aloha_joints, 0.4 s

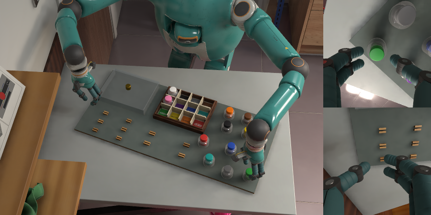R joints 104 55 -61 76 93 -98 -48, 596 -179 145, -1 8 -100, -5 100 8, 21, tips 0 -20 145, 12 19 146, -12 18 146. L joints 86 78 -57 68 -90 91 -121, 573 466 76, -1 0 -100, -66 -75 0, 42, tips 0 30 146, 12 -29 146, -12 -29 147. Torso joints 407. Base. Camera 1479 630 1577, -53 -30 -79, -45 89 -3
[1.497, 1.353, -0.987, 1.190, -1.575, 1.594, -2.104, 0.33, 0.000, 0.030, 0.146, 0.012, -0.029, 0.146, -0.012, -0.029, 0.147, 1.821, 0.964, -1.066, 1.333, 1.623, -1.702, -0.841, 0.17, 0.000, -0.020, 0.145, 0.012, 0.019, 0.146, -0.012, 0.018, 0.146, 0.407, 0.000, 0.000, 0.000]

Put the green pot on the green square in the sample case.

[1.471, 1.347, -0.990, 1.196, -1.578, 1.565, -2.100, 0.25, 0.000, 0.025, 0.146, 0.012, -0.024, 0.146, -0.012, -0.024, 0.147, 1.821, 0.964, -1.066, 1.333, 1.623, -1.702, -0.841, 0.17, 0.000, -0.021, 0.145, 0.012, 0.019, 0.146, -0.012, 0.019, 0.146, 0.407, 0.000, 0.000, 0.000]
